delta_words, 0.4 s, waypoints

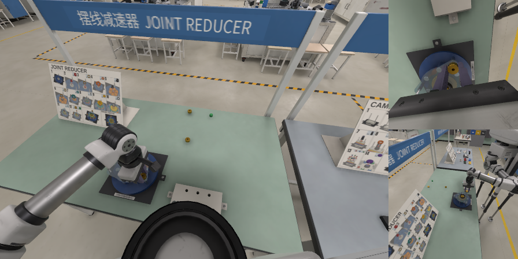R -192 527 235, 0 100 0, -15 0 -99, 25. Base. Head -9 49. Camera 1417, 0 75 66, 100 0 0

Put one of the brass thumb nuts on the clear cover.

R down 1 cw 52 close 25 B500500500
